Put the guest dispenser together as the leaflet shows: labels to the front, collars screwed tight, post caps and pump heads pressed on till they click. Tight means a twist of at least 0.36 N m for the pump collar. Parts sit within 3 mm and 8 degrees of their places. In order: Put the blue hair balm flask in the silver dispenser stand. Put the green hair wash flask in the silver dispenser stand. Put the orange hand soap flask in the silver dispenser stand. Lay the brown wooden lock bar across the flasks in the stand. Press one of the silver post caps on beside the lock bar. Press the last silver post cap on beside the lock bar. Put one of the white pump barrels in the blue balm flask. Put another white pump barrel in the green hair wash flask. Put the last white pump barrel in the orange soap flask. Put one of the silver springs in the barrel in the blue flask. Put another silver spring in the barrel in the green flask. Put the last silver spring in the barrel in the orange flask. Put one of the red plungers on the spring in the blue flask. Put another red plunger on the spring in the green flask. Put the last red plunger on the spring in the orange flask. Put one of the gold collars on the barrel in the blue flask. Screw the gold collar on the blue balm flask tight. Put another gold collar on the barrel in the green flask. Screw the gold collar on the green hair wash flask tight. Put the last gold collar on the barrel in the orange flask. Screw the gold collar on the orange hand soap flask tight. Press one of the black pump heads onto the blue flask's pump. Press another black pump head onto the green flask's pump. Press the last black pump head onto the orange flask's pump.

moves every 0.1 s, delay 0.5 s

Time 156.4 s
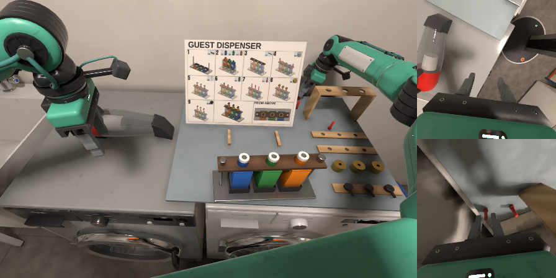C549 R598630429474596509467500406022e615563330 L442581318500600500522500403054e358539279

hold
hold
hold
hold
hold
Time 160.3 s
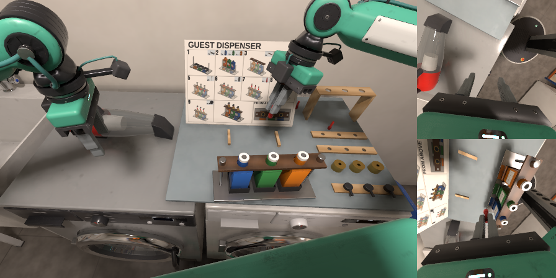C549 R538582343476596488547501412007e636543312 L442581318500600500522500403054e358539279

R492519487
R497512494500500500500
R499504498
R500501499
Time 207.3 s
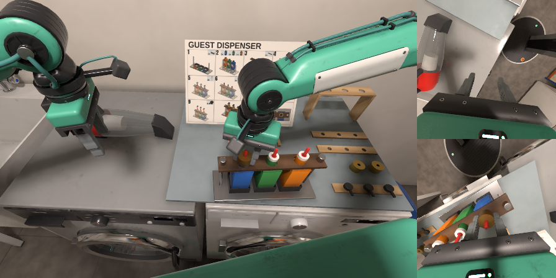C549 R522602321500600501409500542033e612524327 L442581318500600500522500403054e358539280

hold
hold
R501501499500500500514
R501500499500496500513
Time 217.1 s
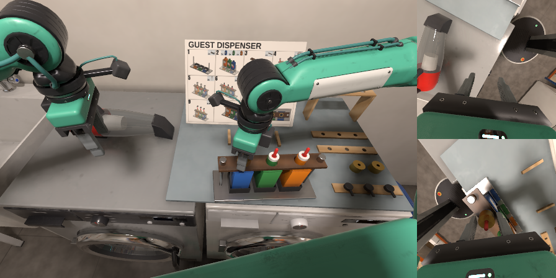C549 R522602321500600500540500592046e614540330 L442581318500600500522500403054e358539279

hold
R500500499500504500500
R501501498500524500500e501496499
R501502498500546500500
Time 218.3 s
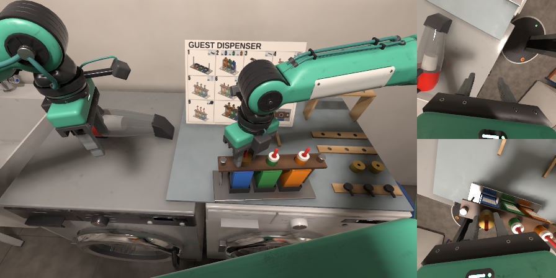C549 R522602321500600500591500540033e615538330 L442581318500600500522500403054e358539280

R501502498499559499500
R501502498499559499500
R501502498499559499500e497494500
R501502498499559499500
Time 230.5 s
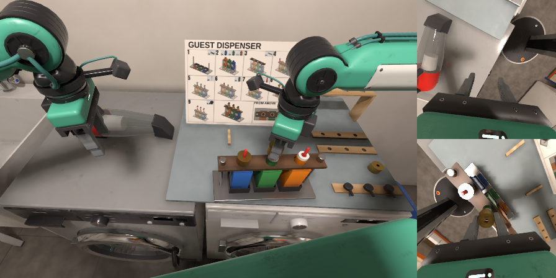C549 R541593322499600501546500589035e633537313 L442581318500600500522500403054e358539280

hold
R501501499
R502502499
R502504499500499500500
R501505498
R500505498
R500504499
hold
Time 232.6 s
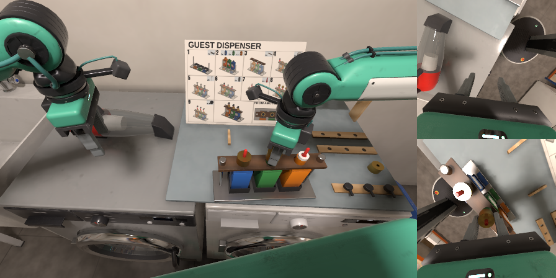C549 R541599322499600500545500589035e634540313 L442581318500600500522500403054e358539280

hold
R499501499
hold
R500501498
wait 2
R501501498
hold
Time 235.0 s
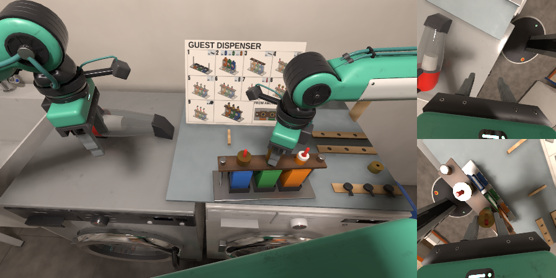C549 R541599322499600501545500589035e634540313 L442581318500600500522500403054e358539280

R500494500e498494500
R499496499
hold
hold
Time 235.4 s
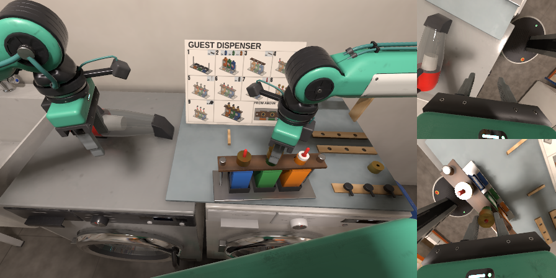C549 R541596322499600500545500589035e634539313 L442581318500600500522500403054e358539280

hold
hold
hold
hold
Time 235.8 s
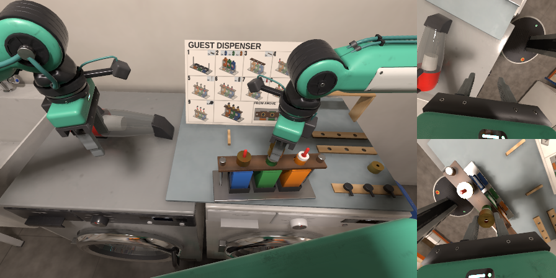C549 R541594322499600500545500589035e634537312 L442581318500600500522500403054e358539280

R501501500
R501502500
R500504500
R500504499
R500504499
R500503499
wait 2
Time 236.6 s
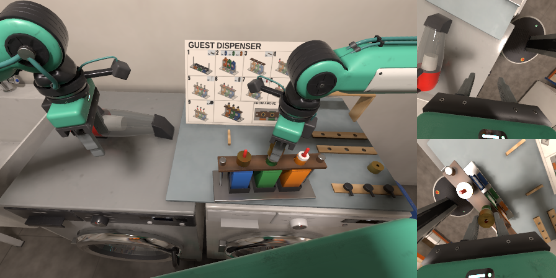C549 R541595322499600500545500589035e634537312 L442581318500600500522500403054e358539280

hold
R499500498
R499502498
R500505498
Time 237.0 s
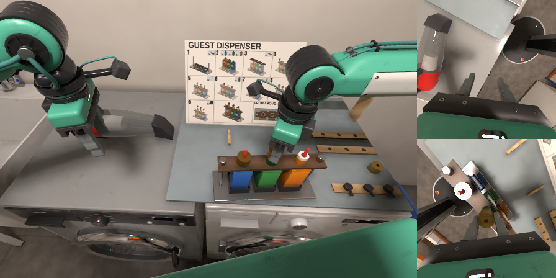C549 R541597322499600500545500589035e634538313 L442581318500600500522500403054e358539280

R500506499
R500505499
R500504499
hold
hold
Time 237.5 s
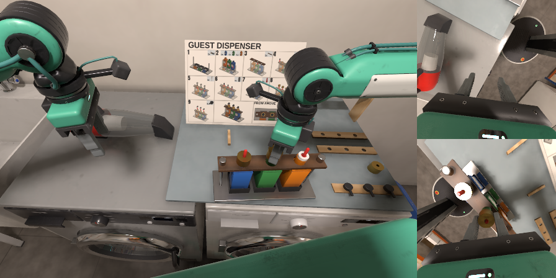C549 R541598322499600501545500589035e634539313 L442581318500600500522500403054e358539280

hold
R500501499
R500503499
R500503499
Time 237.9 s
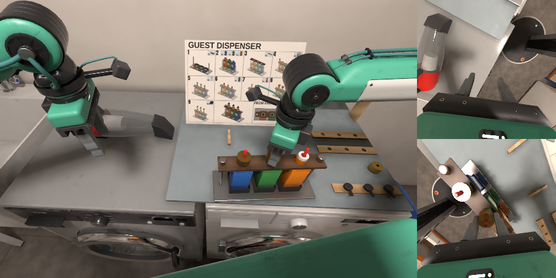C549 R541600322499600500545500589035e634540313 L442581318500600500522500403054e358539280

R500502498
hold
R500502499500504500500
R500502499500524500500
R500502499500546500500e498497501
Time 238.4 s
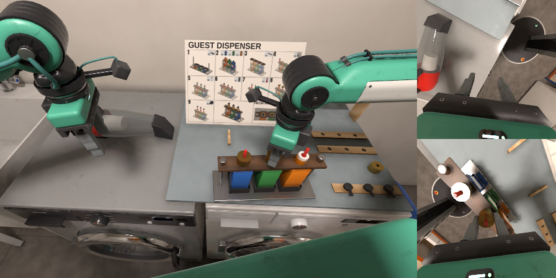C549 R541601322499600501546500589035e634540313 L442581318500600500522500403054e358539280

R500502498500557500500
R499502499500559500500
R499502499500560500500e498497502
R500502499500560500500
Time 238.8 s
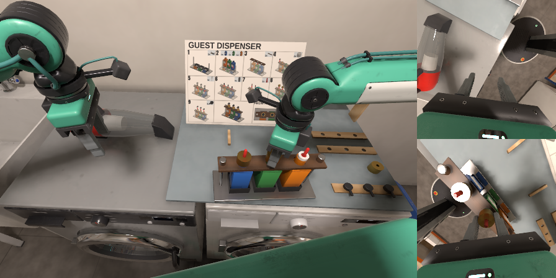C549 R541601322500600501547499588035e634540314 L442581318500600500522500403054e358539280

R500502499500560500500e497496501
R500502499500560499500
R500502500500560499500
R500502500500560499500e496496503
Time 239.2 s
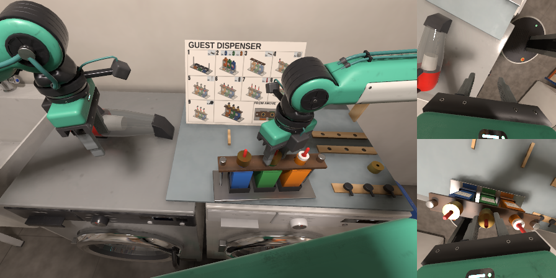C549 R541601322500600501594500534035e633539314 L442581318500600500522500403054e358539280

R501502499500559499500
R501502499500559499500e499496501
R501502499500560499500
R501502499500560499500e499495501
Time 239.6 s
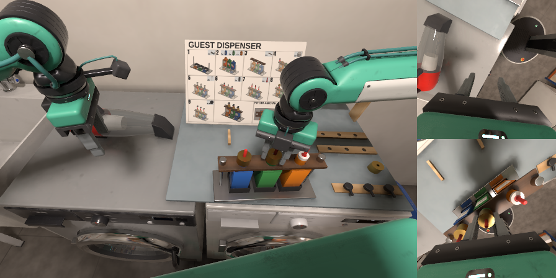C549 R541601322500600501587500450035e633537314 L442581318500600500522500403054e358539280

R501502499500559499500
R501502499499560499500
R501502499499560500500e498498500
R501502499500560500500
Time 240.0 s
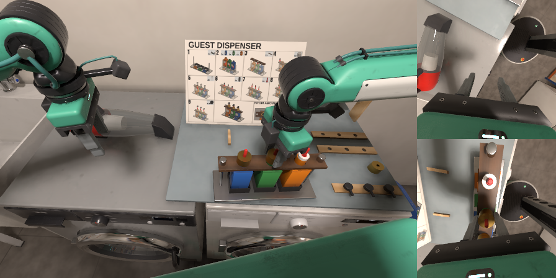C549 R540601322501600501519501402035e632535314 L442581318500600500522500403054e358539280

R501502498500560499500e500497500
R501502498500560500500
R501502499500559500500e499496499
R501502499499559500500
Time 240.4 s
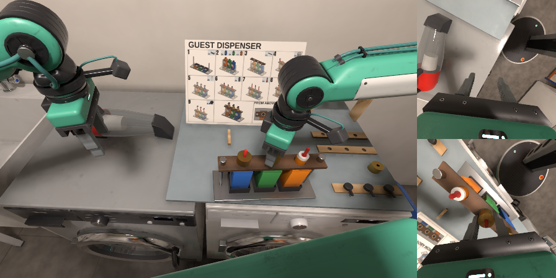C549 R540601322501600500438501422035e632534314 L442581318500600500522500403054e358539280

R501502498499560500500
R501502498500560499500e499497500
R501502498500560499500
R501502498500555499500e498495500
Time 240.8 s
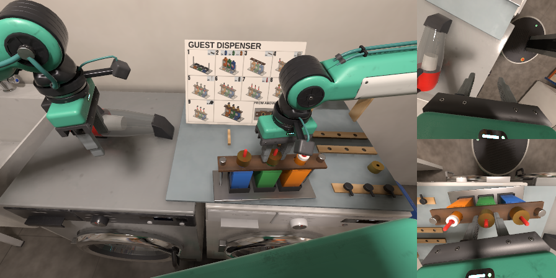C549 R541601323500600500400500497035e632533313 L442581318500600500522500403054e358539280

R501502498500536499500
hold
hold
R500502499499501500500
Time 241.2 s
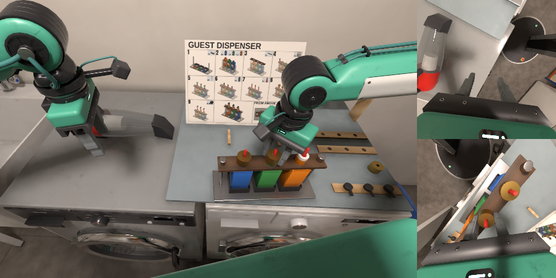C549 R541601323499600500432499573035e632531312 L442581318500600500522500403054e358539280

hold
R500502498500500500514
R500501498500500499511
R500499499499496499500
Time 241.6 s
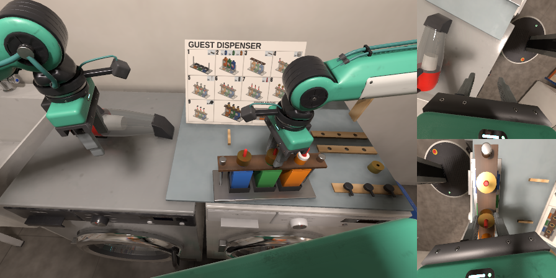C549 R541601322499600501478499598035e632530312 L442581318500600500522500403054e358539280

R499497499500475500500
R499498498500453500500e498501503
R499499498500442500500
R499500499500439500500
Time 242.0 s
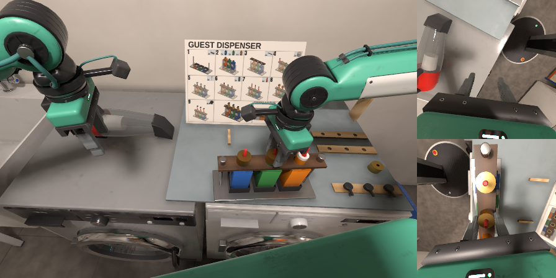C549 R541601322499600501479499598045e632530312 L442581318500600500522500403054e358539280

R500500499500439500500e500504502
R500499499500439500500
R500499498500439501500
R500500499500439501500e500505501
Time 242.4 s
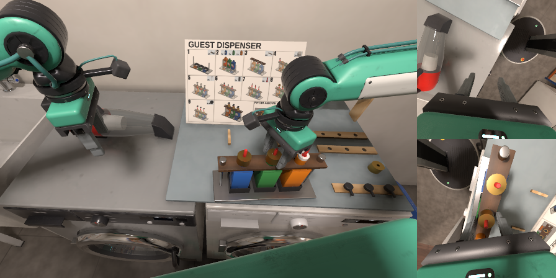C549 R541601322500600500447500585046e632530312 L442581318500600500522500403054e358539280

R500500499500439500500
R500499499500439500500e499502502
R500499499500439500500
R500499499500439501500
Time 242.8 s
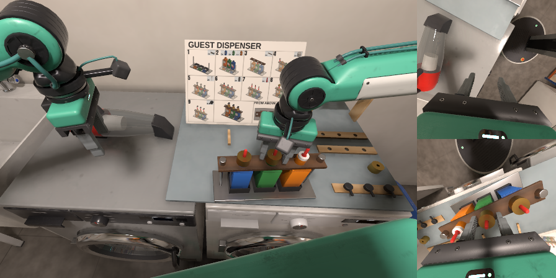C549 R541601322501600500401501512046e632532313 L442581318500600500522500403054e358539279

R500499499500439501500e499504501
R500499499500439500500
R500499499500439500500e498502502
R499500499500439500500
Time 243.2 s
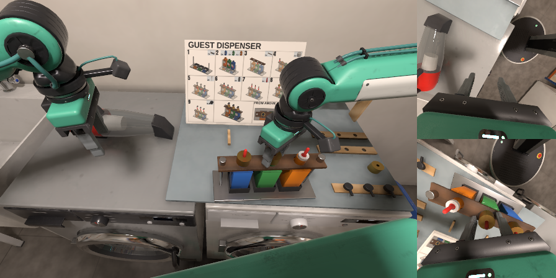C549 R541601322500600500428500430046e632534313 L442581318500600500522500403054e358539280

R500500499500439501500e499503501
R500499498500439501500
R500499498500438501500
R500500499500443500500e499503502
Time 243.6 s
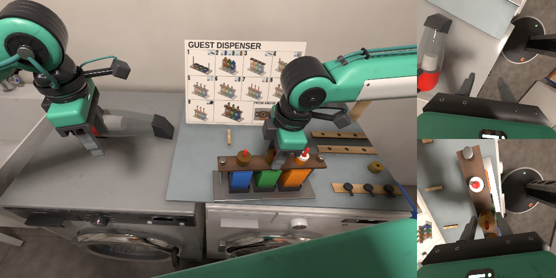C549 R541601322500600500509500400046e633536314 L442581318500600500522500403054e358539280

R500499500500464500500
R500499499500486500500
hold
hold
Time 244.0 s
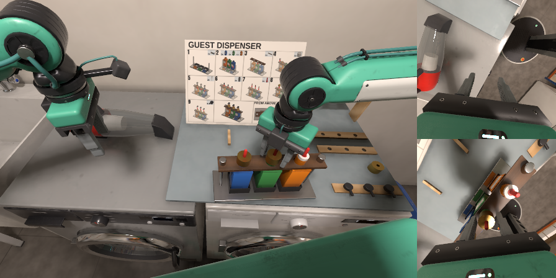C549 R541601322500600500583500445046e633537314 L442581318500600500522500403054e358539280

R500499499501500500460
R499499499501500500460
R499499499500500500466
hold
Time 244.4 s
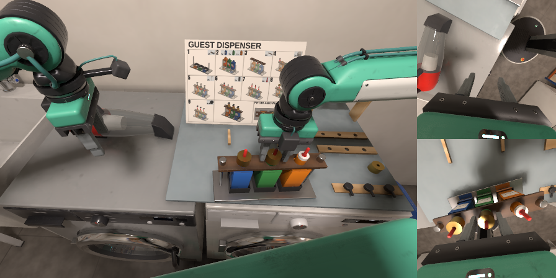C549 R541601322501600500600499497046e633538314 L442581318500600500522500403054e358539279

R500499499500504500500
R500500499500525500500
R500501499500548500500e500498500
R500501499500559500500
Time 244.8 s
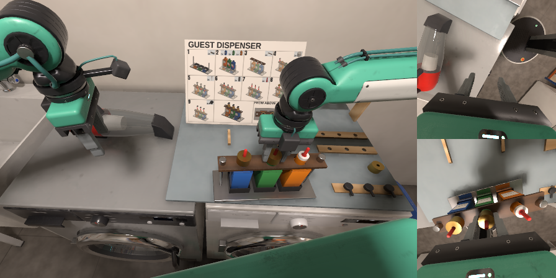C549 R541601322501600501600499497033e633538314 L442581318500600500522500403054e358539280

R500502499501561500500
R501502499501561500500e499497499
R501501499500561499500
R501501499500561499500
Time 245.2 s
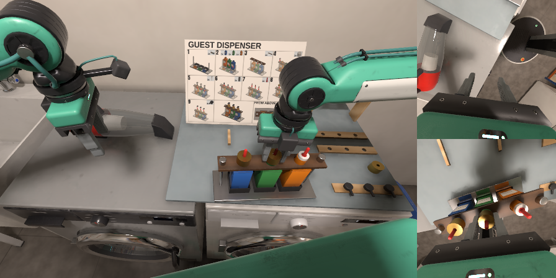C549 R541601322501600500598499483033e633538314 L442581318500600500522500403054e358539280

R501502499500561499500e498496501
R501501498500561499500
R501501498500562499500
R501502498500561499500e498496501
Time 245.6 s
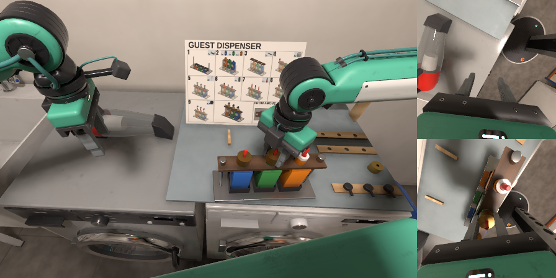C549 R541602322500600500550500413033e633537314 L442581318500600500522500403054e358539280

R501502498499561499500
R501501498499561499500
R501501498499561499500e495496502
R500501498499561499500
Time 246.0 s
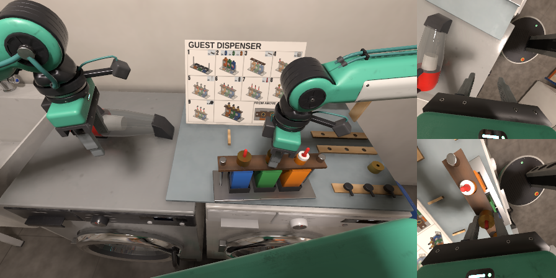C549 R541602322499600500464500407033e633535313 L442581318500600500522500403054e358539280

R500501497499561499500e496494502
R500501498499561499500
R500501498499561499500e496495502
R500501498499561499500
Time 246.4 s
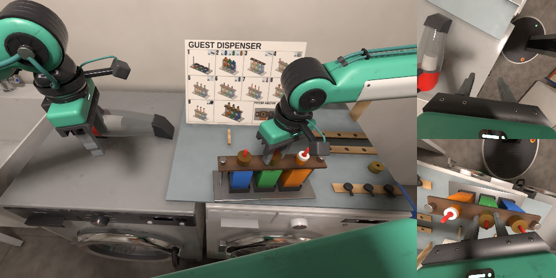C549 R541602322499600501405500470033e633534313 L442581318500600500522500403054e358539280

R500501498499557499500
R500501498499536500500e498497501
R500501498499514500500
hold
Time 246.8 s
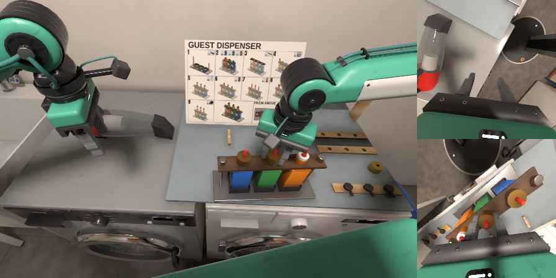C549 R541602322500600501417499555033e632532313 L442581318500600500522500403054e358539280

hold
R500500498499500500515
R501500499499496500513
R500499498499476500500
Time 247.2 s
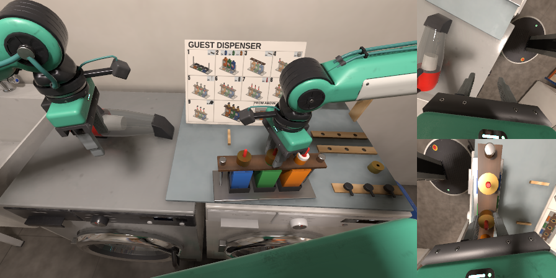C549 R541602322500600501476499597033e632530313 L442581318500600500522500403054e358539280

R500498498499454500500
R500499498500443500500e498503502
R500499499500442500500
R499499499500442500500
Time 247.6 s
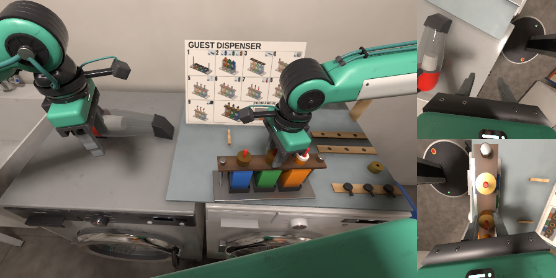C549 R541602322500600501479499598033e631530313 L442581318500600500522500403054e358539280

R500499499499442501500e500504501
R500500499500441501500
R500499499500441500500
R500499498500442500500e499503502
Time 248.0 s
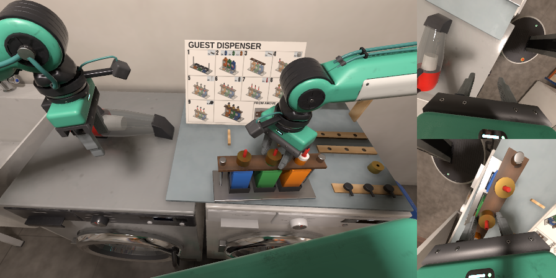C549 R541602322500600500431500572046e632532313 L442581318500600500522500403054e358539280

R499499499500442500500
R500499499500441500500
R500500499500442500500e501502501
R500500499500442501500
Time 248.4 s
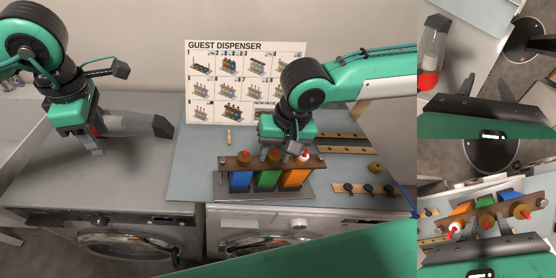C549 R541602322500600500400500496046e632533313 L442581318500600500522500403054e358539280

R500499499500442500500
R500499499500442500500e499503502
R500499499500442500500
R500499499500441501500
